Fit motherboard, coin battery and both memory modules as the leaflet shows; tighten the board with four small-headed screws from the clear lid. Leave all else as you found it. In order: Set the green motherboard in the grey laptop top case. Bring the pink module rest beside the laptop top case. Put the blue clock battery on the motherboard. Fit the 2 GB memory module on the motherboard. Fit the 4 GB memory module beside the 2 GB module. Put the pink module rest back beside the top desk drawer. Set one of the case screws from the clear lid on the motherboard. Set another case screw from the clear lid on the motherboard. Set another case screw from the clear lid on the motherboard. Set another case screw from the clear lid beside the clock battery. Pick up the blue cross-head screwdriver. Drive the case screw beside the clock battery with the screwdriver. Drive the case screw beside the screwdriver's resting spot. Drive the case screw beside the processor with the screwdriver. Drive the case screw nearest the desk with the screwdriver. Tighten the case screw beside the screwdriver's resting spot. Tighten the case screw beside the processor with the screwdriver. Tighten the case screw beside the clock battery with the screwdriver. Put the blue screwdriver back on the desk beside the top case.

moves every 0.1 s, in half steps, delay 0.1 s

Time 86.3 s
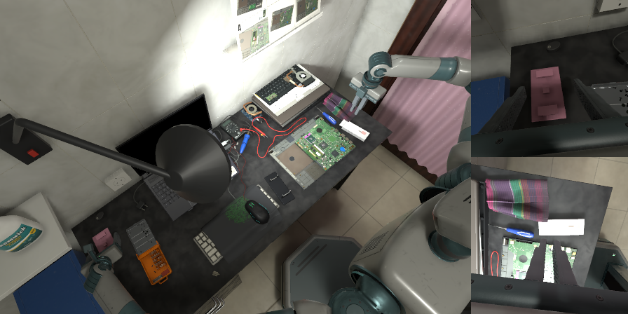C562 R623751434500600500563500423014e704681408 L358774303460574554580500560094e453694223

L608490516456498469500
L600500517452502466500
L588506517447508464500e493472611
L578510517449510464500e494486633
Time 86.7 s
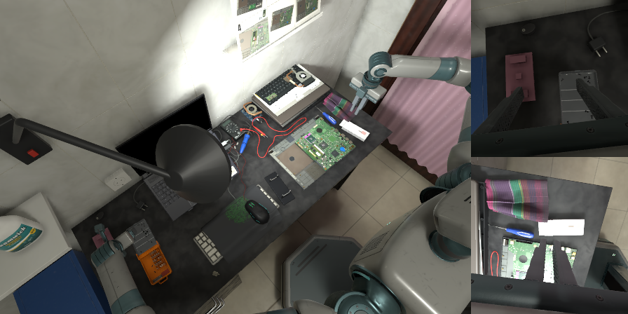C562 R623751434500600500563500423014e704681408 L376772305474591533579500561104e451683226

L570510518453512465500e502498640
L557506515462510470500
L542502511474508478500
L525500506484504489500
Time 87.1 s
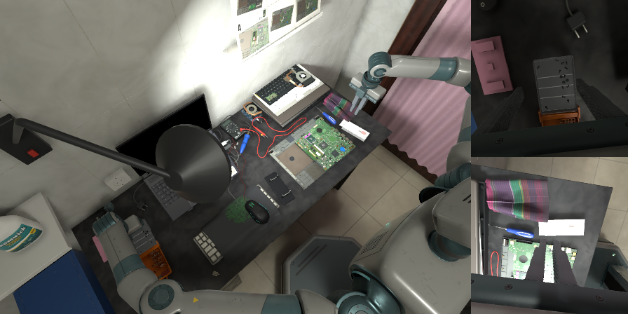C562 R622751434500600500563500423014e704681408 L388774308495600507583500556104e451681247

L513500502493502495500
hold
hold
hold
